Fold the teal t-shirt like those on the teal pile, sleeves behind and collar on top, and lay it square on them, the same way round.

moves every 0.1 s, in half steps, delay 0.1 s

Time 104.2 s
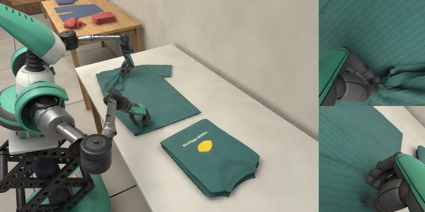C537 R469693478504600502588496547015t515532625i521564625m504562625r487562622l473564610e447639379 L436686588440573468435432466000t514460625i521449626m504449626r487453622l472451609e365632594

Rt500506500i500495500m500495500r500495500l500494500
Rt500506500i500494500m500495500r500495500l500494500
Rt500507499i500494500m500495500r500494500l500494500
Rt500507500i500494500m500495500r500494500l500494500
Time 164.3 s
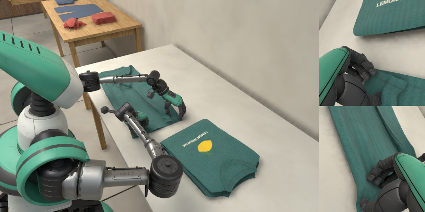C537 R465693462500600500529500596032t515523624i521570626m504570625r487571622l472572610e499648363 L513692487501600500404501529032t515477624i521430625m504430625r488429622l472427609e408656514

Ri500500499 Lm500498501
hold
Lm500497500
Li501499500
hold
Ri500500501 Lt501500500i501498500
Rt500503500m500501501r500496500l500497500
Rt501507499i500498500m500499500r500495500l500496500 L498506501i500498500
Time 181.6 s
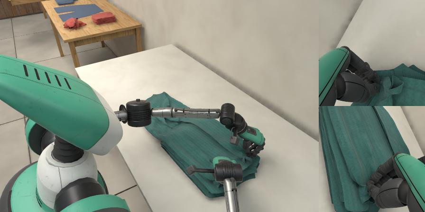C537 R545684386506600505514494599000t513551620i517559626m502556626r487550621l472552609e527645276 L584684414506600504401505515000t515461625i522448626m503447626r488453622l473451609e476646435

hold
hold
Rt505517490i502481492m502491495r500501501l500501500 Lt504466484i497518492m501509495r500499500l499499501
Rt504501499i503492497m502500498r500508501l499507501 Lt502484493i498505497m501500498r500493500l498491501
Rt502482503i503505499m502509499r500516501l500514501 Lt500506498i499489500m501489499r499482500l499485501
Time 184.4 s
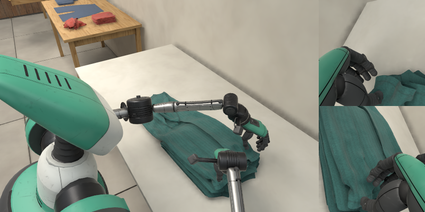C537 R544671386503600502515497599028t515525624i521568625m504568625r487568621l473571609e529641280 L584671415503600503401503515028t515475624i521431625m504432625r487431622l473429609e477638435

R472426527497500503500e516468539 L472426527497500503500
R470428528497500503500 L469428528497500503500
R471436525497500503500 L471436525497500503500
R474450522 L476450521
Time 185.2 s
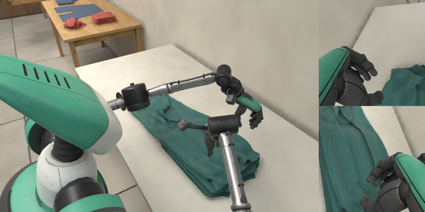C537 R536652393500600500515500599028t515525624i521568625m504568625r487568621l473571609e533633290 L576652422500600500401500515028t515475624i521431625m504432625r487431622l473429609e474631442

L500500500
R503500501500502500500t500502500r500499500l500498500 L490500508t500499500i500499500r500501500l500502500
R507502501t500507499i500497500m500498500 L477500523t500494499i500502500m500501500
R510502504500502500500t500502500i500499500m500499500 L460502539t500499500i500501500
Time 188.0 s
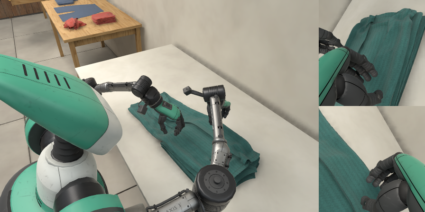C537 R548664447500600499544501590026t515527624i521567625m504567625r487567621l473569609e526631343 L506664426500600500401500513025t515473624i521433625m504433626r487432622l472431609e418646478

hold
hold
hold
hold
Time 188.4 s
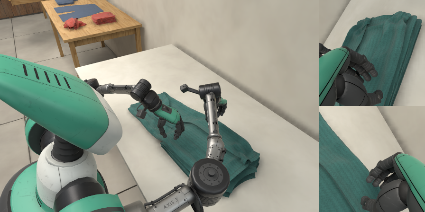C537 R547664449499600500545501589026t515527624i521567625m504567625r487567621l473569609e526631345 L505665424500600500401500513025t515473624i521433625m504433626r487432622l472431609e419646477

B500501500
B501507502
B502517505
B503529508
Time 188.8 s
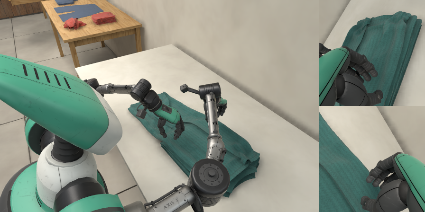C537 R546664450499600500545500589026t515527624i521567625m504567625r487567621l473569609e525631346 L505664424500600500401500513025t515473624i521433625m504433626r487432622l472431609e419646478

B504540511
B505550514
B506558517
B506564519
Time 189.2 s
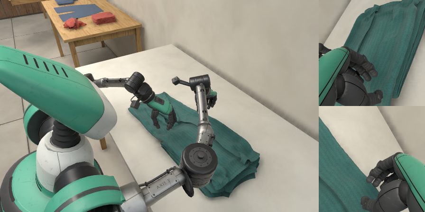C537 R536664471499600500542500591026t515527624i521567625m504567625r487567621l473569609e517631369 L496664444500600500400500510025t515473624i521433625m504433626r487432622l472431609e405646497

B506567520
B506568519
B507567519
B506563518
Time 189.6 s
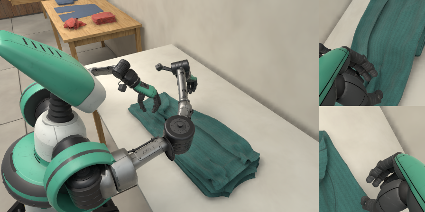C537 R518664502499600499537501593026t515527624i521567625m504567625r487567621l473569609e505631400 L479665473500600500400500504025t515473624i521433625m504433626r487432622l472431609e386646521

L501498497 B506557517
B505550514
R500498496502500499500 B504540512
B503529508
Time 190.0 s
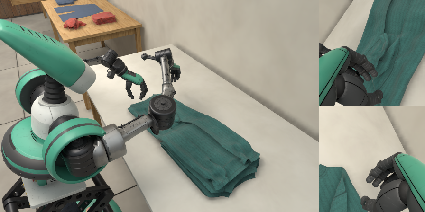C537 R502664528500600499532501595026t515527624i521567625m504567625r487567621l473569609e495631422 L465664497500600500400500500025t515473624i521433625m504433626r487432622l472431609e371646539

B502516505
hold
hold
hold
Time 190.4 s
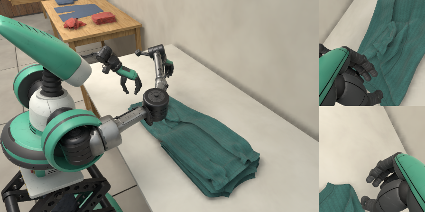C537 R498665534500600500531500595026t515527624i521567625m504567625r487567621l473569609e493631427 L461664503500600500400500499025t515473624i521433625m504433626r487432622l472431609e368646543

hold
hold
hold
hold
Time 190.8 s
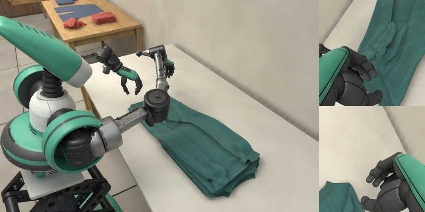C537 R498665534500600500531500595026t515527624i521567625m504567625r487567621l473569609e493631427 L461664502500600500400500499025t515473624i521433625m504433626r487432622l472431609e368646543

R501498497
hold
hold
R499510503 L498510501
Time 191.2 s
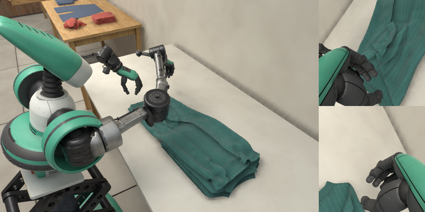C537 R498664534500600500531500595026t515527624i521567625m504567625r487567621l473569609e493631427 L461664502500600500400500499025t515473624i521433625m504433626r487432622l472431609e368646543

R497524503 L497524503
R496538506 L496538506
R494544507 L494544507
R493550509 L492550508
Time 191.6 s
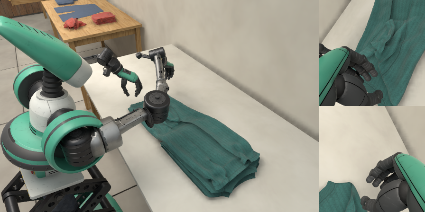C537 R498670535500600500531500595026t515527624i521567625m504567625r487567621l473569609e493634427 L461670503500600500400500499025t515473624i521433625m504433626r487432622l472431609e365648542

R491552510 L492552508
R493550509 L492552508
R492548508 L492548508
R496540506 L494540507
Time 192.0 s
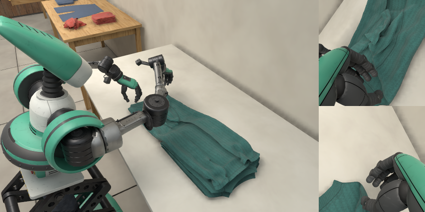C537 R496680536500600500531500595026t515527624i521567625m504567625r487567621l473569609e491639429 L459680505500600500400500499025t515473624i521433625m504433626r487432622l472431609e360650541

R495532504 L496532506
R497516503 L498518501
R498506501 L498506501
hold
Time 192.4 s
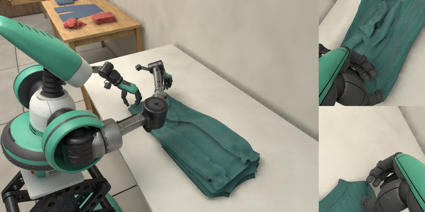C537 R496686537500600500531500595026t515527624i521567625m504567625r487567621l473569609e490641429 L459686506500600500400500499025t515473624i521433625m504433626r487432622l472431609e358651541

hold
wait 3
R502500499 L504500498
hold
hold
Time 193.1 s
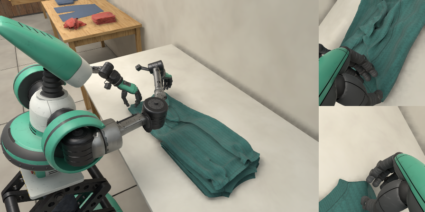C537 R496686537500600500531500595026t515527624i521567625m504567625r487567621l473569609e490641429 L459686505500600500400500499025t515473624i521433625m504433626r487432622l472431609e358652541

R499498498
R499498498
hold
R500502500 L500502500
R500508500 L502508504
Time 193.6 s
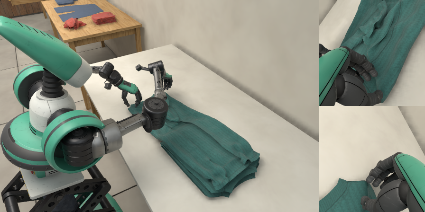C537 R496686537500600500531500595026t515527624i521567625m504567625r487567621l473569609e491641429 L459686505500600500400500499025t515473624i521433625m504433626r487432622l472431609e358652541

R499516498 L500514506
R501522497e501504497 L501518508
R501524497e501504497 L503518507
R502520499 L503518507
